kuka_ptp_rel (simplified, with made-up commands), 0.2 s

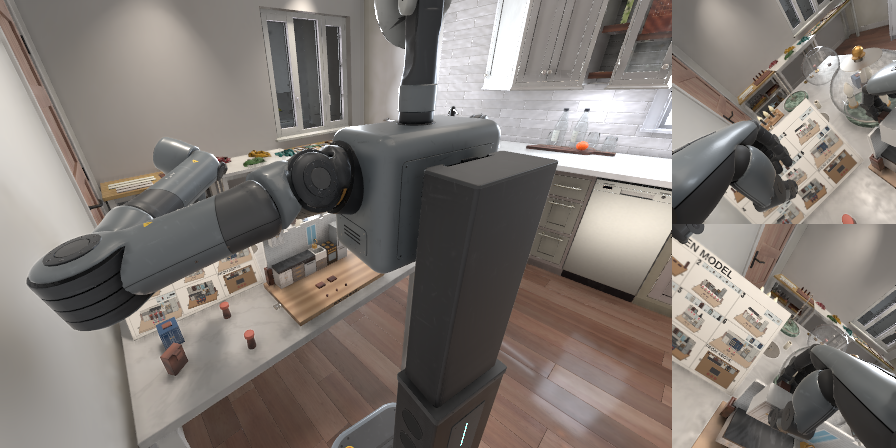R joints 64 11 -76 100 25 -94 92, 480 178 1104, 2 2 -100, 100 7 2, 27, tips 17 23 124, 26 70 125, 6 63 123, -14 43 56. L joints -28 78 29 137 63 -66 36, 459 380 1204, 1 1 -100, -100 0 -1, 18, tips 17 -30 123, 25 -64 125, 6 -64 124, -13 -40 67. Torso joints 830. Base. Camera -346 388 1524, 79 -42 -45, -49 -87 -5

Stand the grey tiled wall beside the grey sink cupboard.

R: PTP_REL {A1 -0.42, A2 -0.34, A3 -0.74, A4 -1.13, A5 -0.55, A6 1.05, A7 0.16}
R: GRIP(12.1)
R: SET_thumb({thumb_x -0.8, thumb_y -3.7, thumb_z 1.0})
R: SET_index({index_x 0.0, index_y 1.9, index_z 0.7})
R: SET_middle({middle_x 0.0, middle_y 1.6, middle_z 1.2})
L: PTP_REL {A1 0.07, A2 0.06, A3 -0.12, A4 -0.19, A5 0.06, A6 0.11, A7 -0.09}
L: GRIP(18.4)
SET_base({forward 0.0, left 0.0, turn_left -0.05})
